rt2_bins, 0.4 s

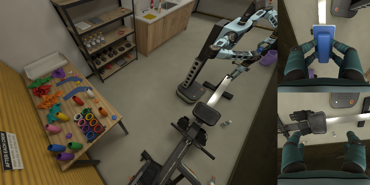R 330 -325 1093, 0 -1 -100, 0 100 -1, 112, tips 19 -66 131, 19 66 131, -19 66 131, -19 -66 131. L 332 340 1091, -1 0 -100, -99 -10 1, 23, tips 19 20 130, 19 -20 131, -19 -20 131, -19 19 131. Base. Camera 317 -1459 1869, -46 31 -83, 62 78 -5

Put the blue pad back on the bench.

0 128 127 128 128 128 128 0 128 128 128 128 128 128 128 128 128 128 128 128 128 127 128 128 128 128 237 128 128 128 128 128 128 128 128 128 128 128 128 122 90 114
